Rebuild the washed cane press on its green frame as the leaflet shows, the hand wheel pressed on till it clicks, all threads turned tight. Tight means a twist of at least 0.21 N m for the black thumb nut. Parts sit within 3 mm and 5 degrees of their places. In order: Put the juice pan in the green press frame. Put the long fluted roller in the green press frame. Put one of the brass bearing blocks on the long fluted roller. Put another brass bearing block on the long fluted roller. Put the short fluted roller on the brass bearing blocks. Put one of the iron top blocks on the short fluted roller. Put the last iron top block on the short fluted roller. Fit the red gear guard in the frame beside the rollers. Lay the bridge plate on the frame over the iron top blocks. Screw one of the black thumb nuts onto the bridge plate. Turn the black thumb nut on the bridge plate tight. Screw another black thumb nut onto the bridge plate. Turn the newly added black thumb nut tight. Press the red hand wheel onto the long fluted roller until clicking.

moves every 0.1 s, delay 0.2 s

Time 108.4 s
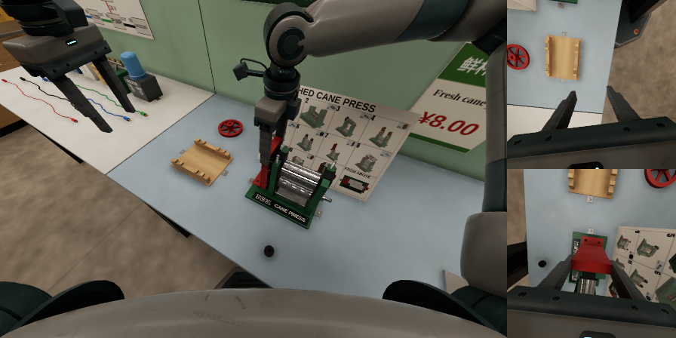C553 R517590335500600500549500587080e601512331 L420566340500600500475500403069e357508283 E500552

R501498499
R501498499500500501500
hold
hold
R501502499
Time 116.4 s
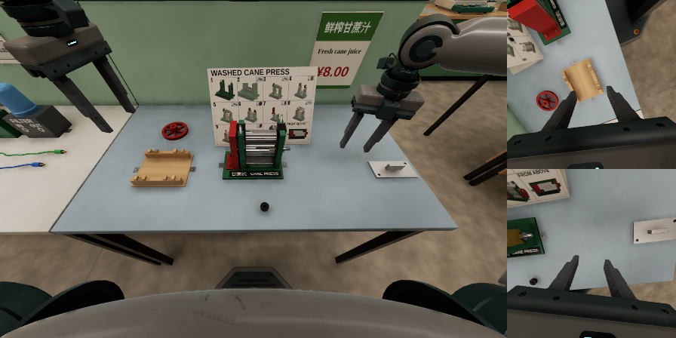C553 R582595346499600500596501472058e651523295 L420567340500600500475500403069e357509284 E500552

R539512505501523499500
R540512505500524499500
R540512505500524500496
R540511505500523500500
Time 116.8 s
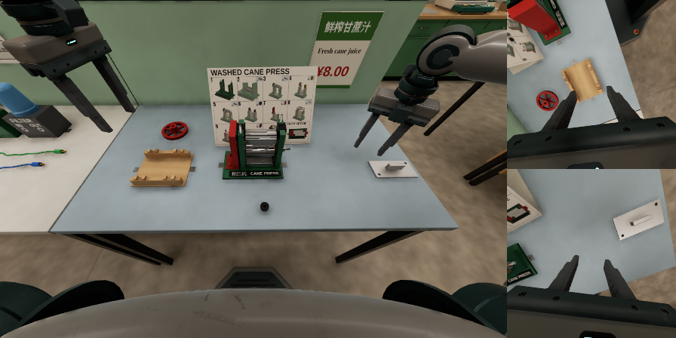C553 R596599348499600500584501446058e656527287 L420566340500600500475500403069e357508284 E500552

R539511505500523499500e508509487
R539511505500523499500e507508488
R539512505500523499497e506507489
R539512505500524499500
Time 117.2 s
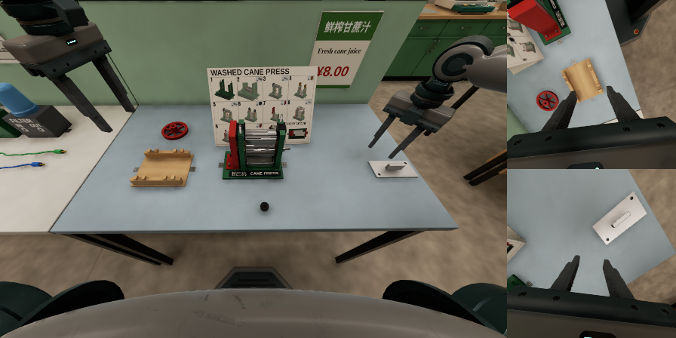C553 R610604350499600500566500425054e660532281 L420566340500600500475500403069e357508284 E500552

R539512505500524499500
R539512505501523499500
R540512505501523500500
R538513505501523500500
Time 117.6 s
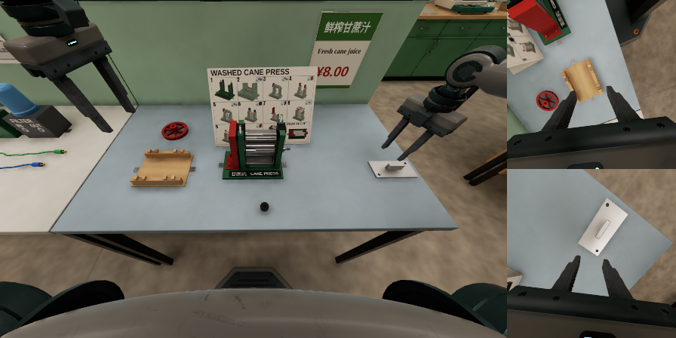C553 R623609352500600499541500409051e662535277 L420566340500600500475500403069e357508284 E500552

R535516504500523500497
R526521503500519499500
R516524502500514499500e499503504
R507517500500508499500
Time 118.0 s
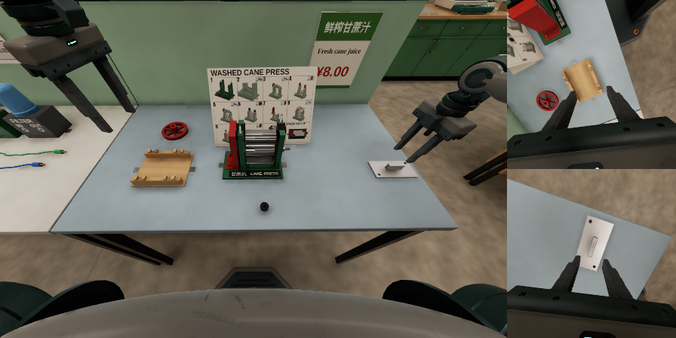C553 R637614354499600500514500401048e664539274 L420566340500600500475500403069e357508284 E500552

R502508500
hold
hold
hold
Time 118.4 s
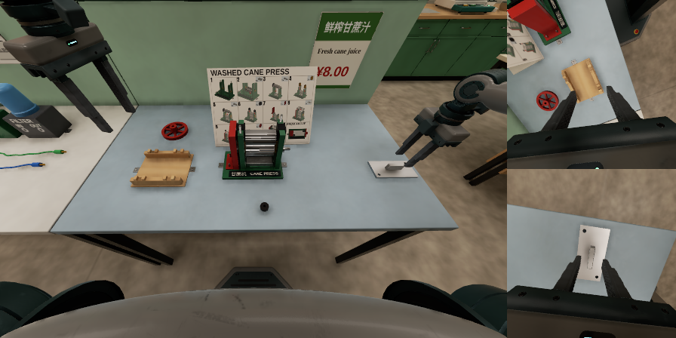C553 R641620355500600499501500400048e664540274 L420566340500600500475500403069e357508284 E500552

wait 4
R498498499
hold
R498498499
hold
hold
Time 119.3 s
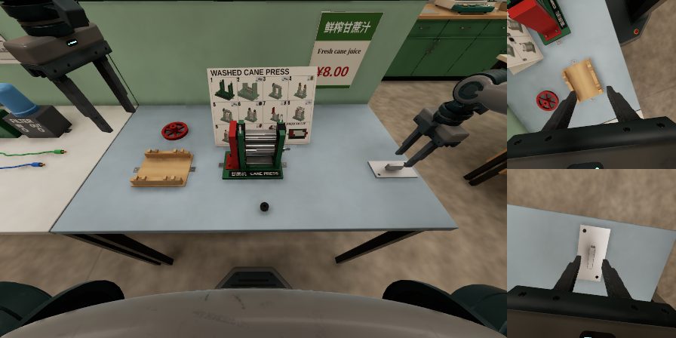C553 R641620355500600500502500400048e664540274 L420566340500600500475500403069e357508284 E500552

R499499499
R499500499
R499508499
R499516499501500500500
R499523499
R499525499
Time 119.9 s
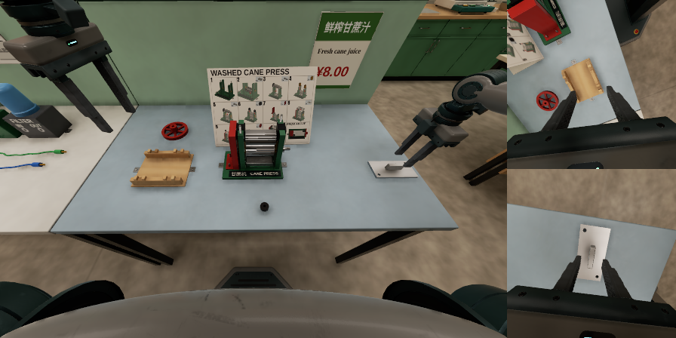C553 R641621355500600500502500400048e664540274 L420566340500600500475500403069e357508284 E500552

R499523499
R499519499
R499511499
hold
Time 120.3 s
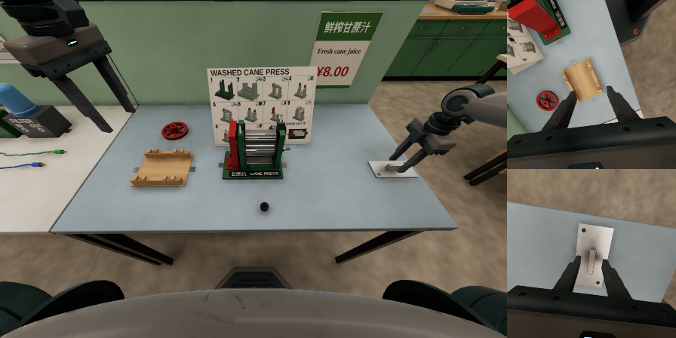C553 R640630355500600500501500400048e664543275 L420566340500600500475500403069e357508284 E500552

hold
R500499499500500500460
R500499499500500500460
R500499499500500500464
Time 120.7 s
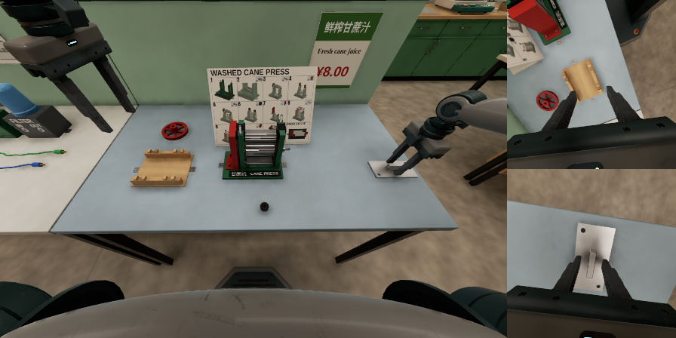C553 R640633355500600500501500400048e664543276 L420566340500600500475500403069e357508284 E500552

hold
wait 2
R499486499
R499472499
R499454500
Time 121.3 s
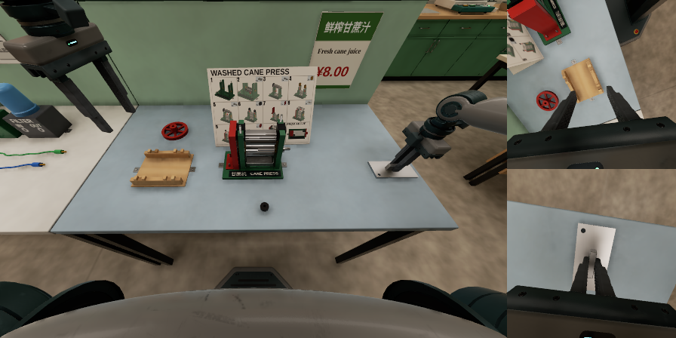C553 R640633355500600500502500400013e664543276 L420566340500600500475500403069e357508284 E500552

R497444499
R489438500
R477441501
R461451502e491478516
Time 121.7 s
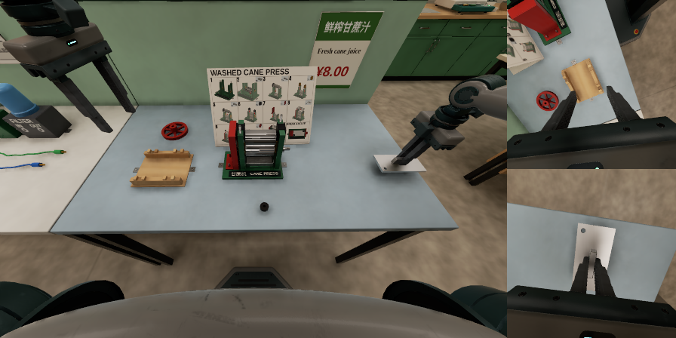C553 R640621355500600501502501400013e664541273 L420566340500600500475500403069e357508284 E500552

R448463503
R440471503
R437475503
R437476503e480477532
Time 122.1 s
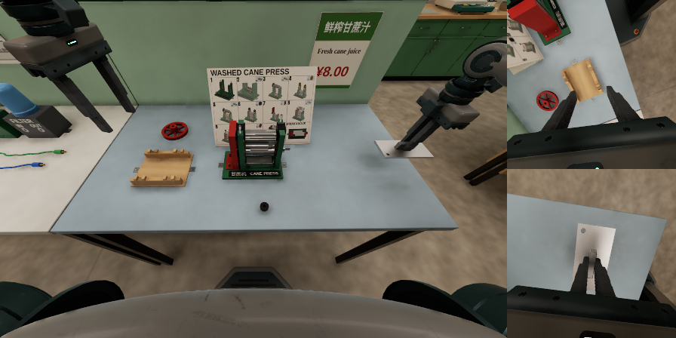C553 R629603356500600501501501400013e662535277 L420566340500600500475500403069e357508284 E500552

R437477503e478477533
R437477503e475475534
R436477502e472476535
R436477503e470475534
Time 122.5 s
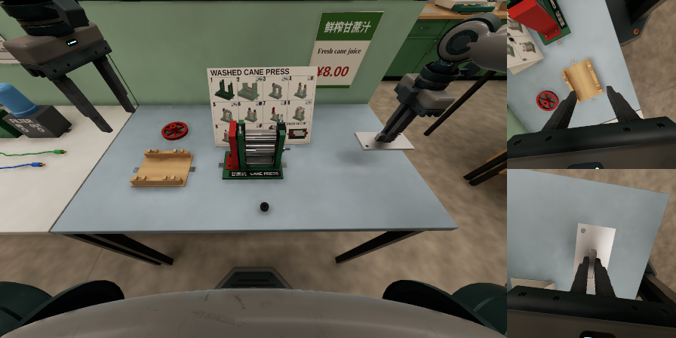C553 R608595357500600500501500400013e656527287 L420566340500600500475500403069e357508284 E500552

R437477503e467477535
R437477503e464475534
R437476503
R437476502
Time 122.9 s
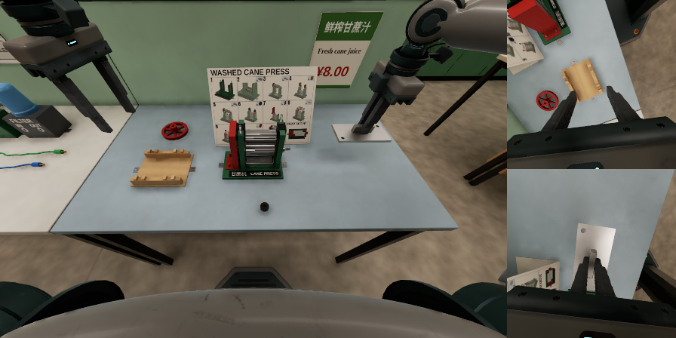C553 R586588358500600500501500400013e646519298 L420566340500600500475500403069e357508284 E500552

R437477502
R438477503e454478530
R438478503e451477528
R438477503e450478526
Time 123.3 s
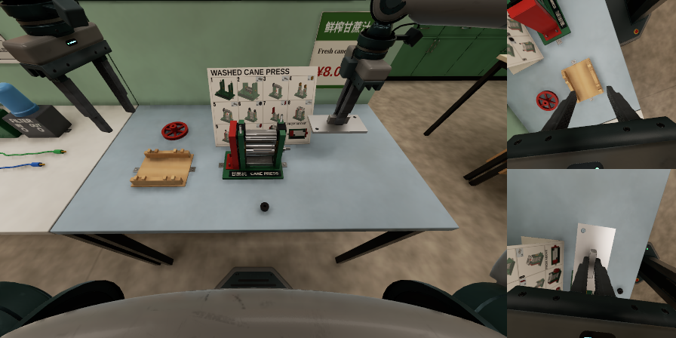C553 R564580360500600500501500400013e633510310 L420566340500600500475500403069e357508283 E500552

R438477503e448481524
R438477503e447482522
R438477503e445484520
R438477502e444485518
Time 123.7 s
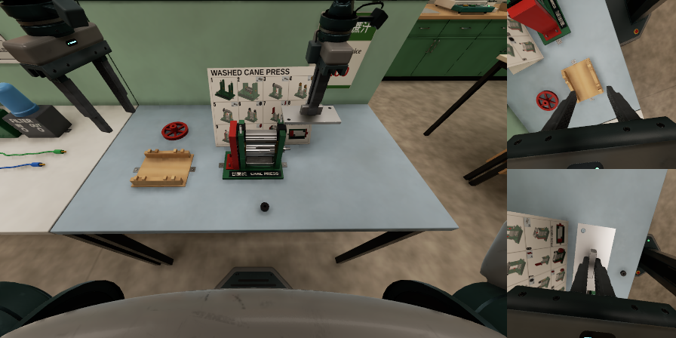C553 R542573361500600500501500400013e616503318 L420566340500600500475500403069e357508283 E500552

R440481502e445488516
R449497502e453497515
R461517501e465507516
R478530500e480514514
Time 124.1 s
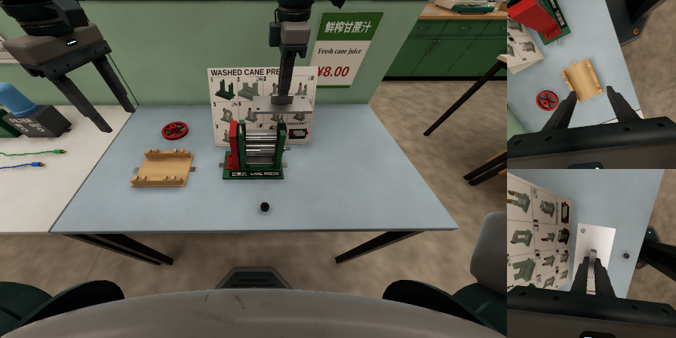C553 R520566362500600500501500400013e596497324 L420566340500600500475500403069e357508283 E500552

R491531500e492515511
R499521499e498512507
Re499507504
hold
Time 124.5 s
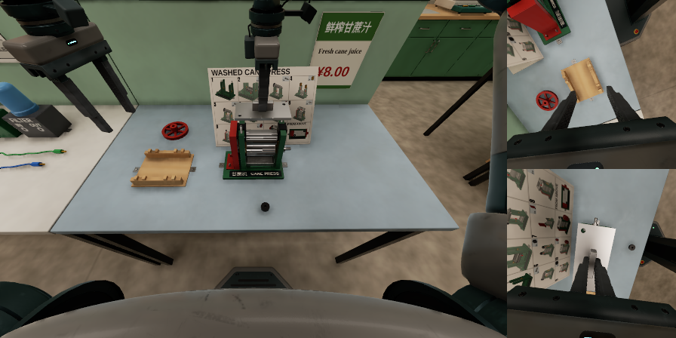C553 R510574363500600500502500400013e588499329 L421566340500600500475500403069e358508283 E500552

hold
hold
hold
hold
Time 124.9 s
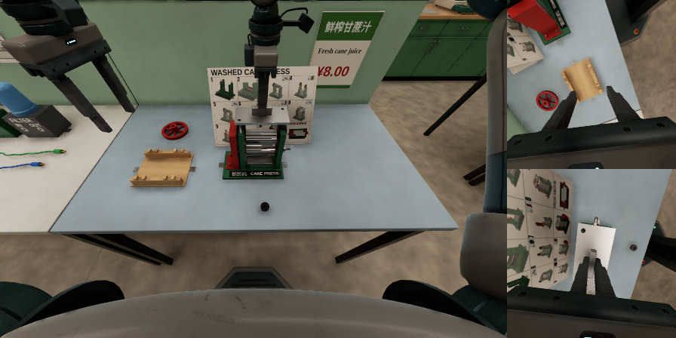C553 R509576363500600500501500400013e588500330 L420566340500600500475500403069e357508283 E500552

R503499499
R504499499
hold
hold
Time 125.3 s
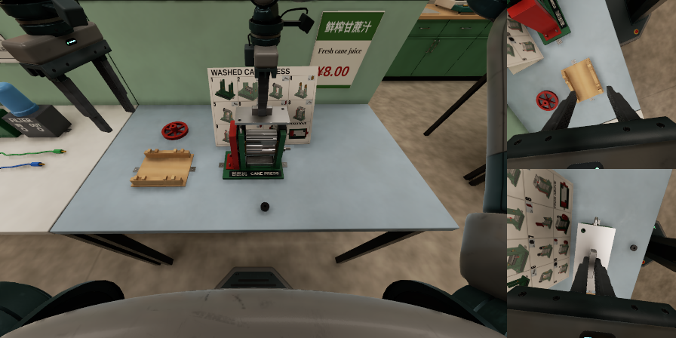C553 R509576363500600500501500400013e588501330 L421566340500600500475500403069e358508283 E500552

hold
R500501498
R500504498
R500507498
R501507499
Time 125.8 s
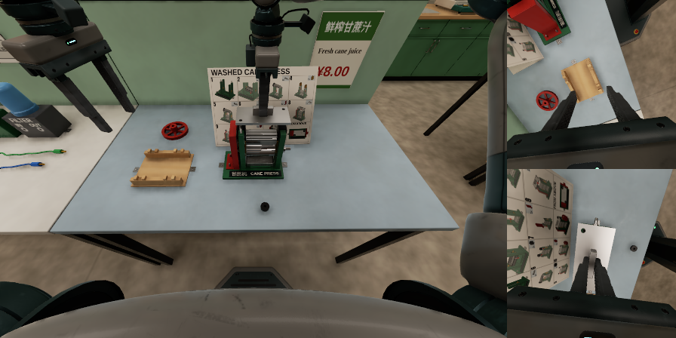C553 R510577363500600500501500400013e588501330 L420566340500600500475500403069e357508283 E500552

R501507499
R501506499
hold
hold
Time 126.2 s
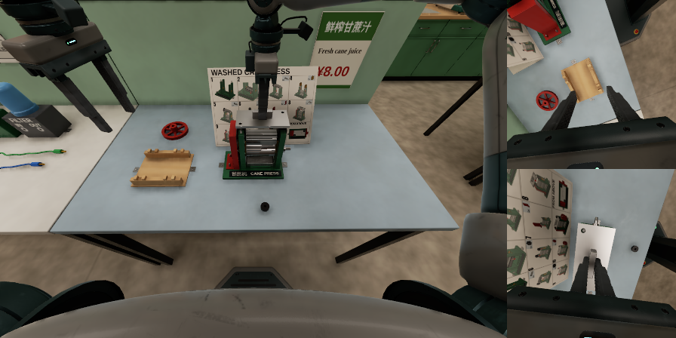C553 R510580363500600500502500400013e588502330 L421566340500600500475500403069e358508283 E500552

hold
hold
R502504498
R502510498e498505503
R501512499e498506504
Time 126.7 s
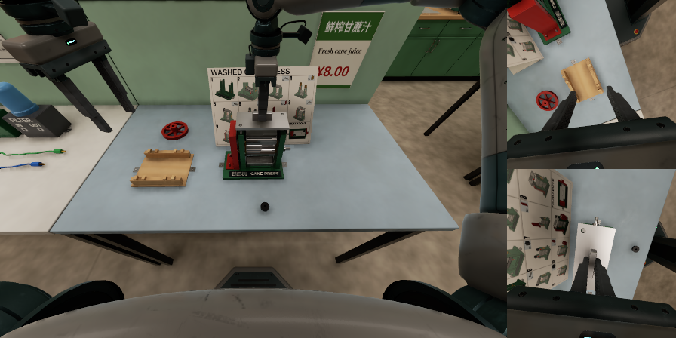C553 R510581363500600500501500400013e588503331 L421566340500600500475500403069e358508283 E500552

R501509499e498506504
R500504499e498504503
Re498502502
hold
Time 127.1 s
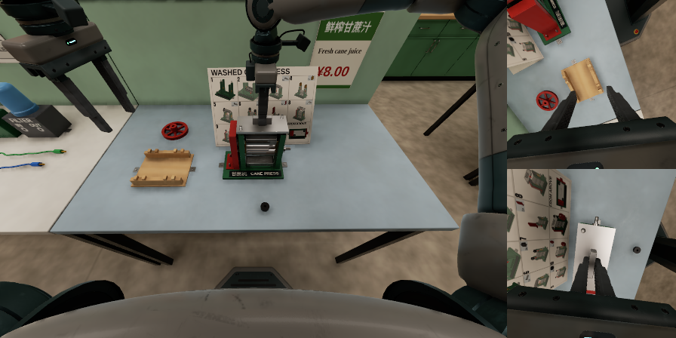C553 R510585363500600500501500400013e588505332 L421566340500600500475500403069e357508283 E500552

hold
hold
R502499499499500500517
hold
